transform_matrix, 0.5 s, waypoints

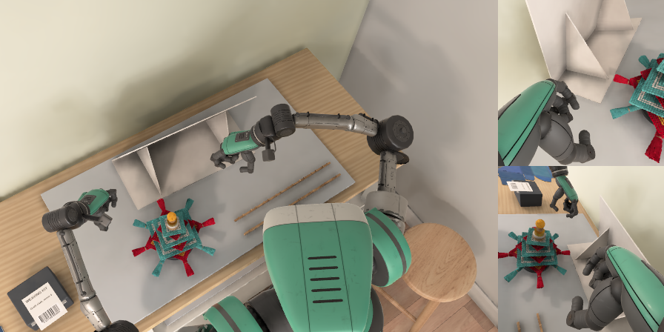R 449 -34 1053, -18 16 -97, 70 71 -1, 22, tips 17 21 106, 17 73 108, 6 44 74, -10 40 66, -21 39 59. L 565 284 923, -18 -18 -97, -71 70 1, 22, tips 16 -21 107, 17 -73 108, 7 -44 74, -10 -40 66, -22 -40 59. Base. Camera -45 374 2261, 35 -33 -88, -57 -82 8
right matrix: -0.686 0.705 -0.182 0.449 0.685 0.709 0.165 -0.034 0.245 -0.012 -0.970 1.053; gripper: 0.022; thumb: 0.017 0.021 0.106; index: 0.017 0.073 0.108; middle: 0.006 0.044 0.074; ring: -0.010 0.040 0.066; little: -0.021 0.039 0.059
left matrix: -0.676 -0.713 -0.185 0.565 -0.690 0.701 -0.180 0.284 0.258 0.006 -0.966 0.923; gripper: 0.022; thumb: 0.016 -0.021 0.107; index: 0.017 -0.073 0.108; middle: 0.007 -0.044 0.074; ring: -0.010 -0.040 0.066; little: -0.022 -0.040 0.059
base: 0.000 0.000 0.000

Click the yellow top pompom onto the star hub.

right matrix: -0.680 0.709 -0.186 0.450 0.691 0.705 0.160 -0.040 0.245 -0.019 -0.969 1.053; gripper: 0.023; middle: 0.006 0.044 0.075
left matrix: -0.676 -0.713 -0.185 0.566 -0.690 0.701 -0.180 0.285 0.258 0.006 -0.966 0.922; thumb: 0.016 -0.022 0.107; index: 0.017 -0.072 0.107
